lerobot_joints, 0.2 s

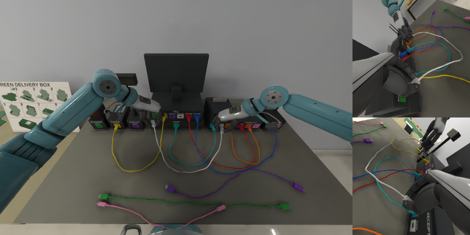R joints 75 59 -72 105 98 -59 -36, 472 -204 109, 4 0 -100, 26 97 1, 11, tips 16 33 124, 21 59 125, 5 59 125. L joints 63 34 -47 108 76 -81 -16, 473 94 154, 4 1 -100, -29 96 0, 11, tips 15 -33 124, 21 -59 125, 4 -59 125. Torso joints 313. Base. Head 0 46. Camera 147 0 520, 70 0 -72, 0 -100 0
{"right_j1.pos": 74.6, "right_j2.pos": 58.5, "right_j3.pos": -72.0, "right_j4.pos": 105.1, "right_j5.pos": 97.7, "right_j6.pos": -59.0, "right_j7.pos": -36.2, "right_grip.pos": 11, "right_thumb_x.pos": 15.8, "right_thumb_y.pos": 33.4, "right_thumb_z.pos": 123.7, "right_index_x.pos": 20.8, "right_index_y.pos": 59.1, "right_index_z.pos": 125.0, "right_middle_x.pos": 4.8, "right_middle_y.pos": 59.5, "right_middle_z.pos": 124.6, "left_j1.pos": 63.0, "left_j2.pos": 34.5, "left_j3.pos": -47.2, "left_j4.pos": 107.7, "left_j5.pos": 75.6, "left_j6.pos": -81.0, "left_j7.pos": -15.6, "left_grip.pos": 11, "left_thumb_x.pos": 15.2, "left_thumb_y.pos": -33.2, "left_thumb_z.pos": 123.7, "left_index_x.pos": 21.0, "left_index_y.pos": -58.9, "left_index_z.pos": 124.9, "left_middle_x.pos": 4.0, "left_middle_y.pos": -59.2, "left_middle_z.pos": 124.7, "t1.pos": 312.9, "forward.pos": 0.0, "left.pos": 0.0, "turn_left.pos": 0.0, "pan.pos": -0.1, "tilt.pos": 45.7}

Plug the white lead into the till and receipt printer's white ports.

{"right_j1.pos": 72.4, "right_j2.pos": 56.9, "right_j3.pos": -71.4, "right_j4.pos": 97.5, "right_j5.pos": 103.1, "right_j6.pos": -62.5, "right_j7.pos": -51.5, "right_grip.pos": 0, "right_thumb_x.pos": 18.2, "right_thumb_y.pos": 52.4, "right_thumb_z.pos": 116.7, "right_index_x.pos": 20.1, "right_index_y.pos": 45.8, "right_index_z.pos": 120.0, "right_middle_x.pos": 4.9, "right_middle_y.pos": 52.7, "right_middle_z.pos": 121.8, "left_j1.pos": 65.2, "left_j2.pos": 25.4, "left_j3.pos": -51.0, "left_j4.pos": 100.3, "left_j5.pos": 74.8, "left_j6.pos": -80.4, "left_j7.pos": -20.6, "left_grip.pos": 0, "left_thumb_x.pos": 17.3, "left_thumb_y.pos": -52.3, "left_thumb_z.pos": 116.4, "left_index_x.pos": 20.2, "left_index_y.pos": -46.2, "left_index_z.pos": 120.1, "left_middle_x.pos": 4.4, "left_middle_y.pos": -53.3, "left_middle_z.pos": 122.1, "t1.pos": 312.9, "forward.pos": -0.2, "left.pos": 0.0, "turn_left.pos": 0.0, "pan.pos": 0.0, "tilt.pos": 45.7}
